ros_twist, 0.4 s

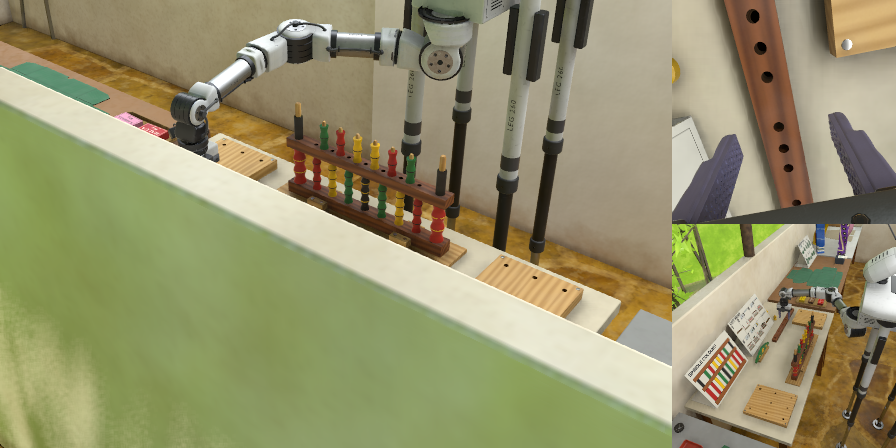R 792 -305 88, -1 1 -100, -100 -4 0, 64. Base. Camera 1873 991 1139, -64 -52 -57, -63 78 0

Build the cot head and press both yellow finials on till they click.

twist: {linear: {x: 0.013, y: -0.009, z: -0.048}, angular: {x: 0.00, y: 0.00, z: -0.04}}
gripper: {position: 0.064}
cmd_vel: {linear: {x: 0.000, y: 0.000}, angular: {z: 0.000}}
